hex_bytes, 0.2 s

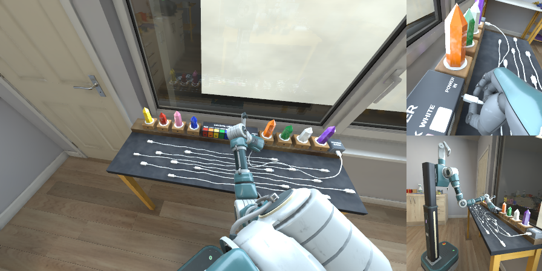R 278 646 507, 12 90 42, 96 -1 -27, 5, tips 17 32 106, 18 61 110, 7 45 63, -10 43 56, -22 42 51. Base. Head -35 48. Camera 694, 0 75 67, 100 0 0

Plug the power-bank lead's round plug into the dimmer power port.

79D7FB7E086D80F76CE6780E7DE7FF8008117F38007FD8498017D982F7FC7F3826800800800800800
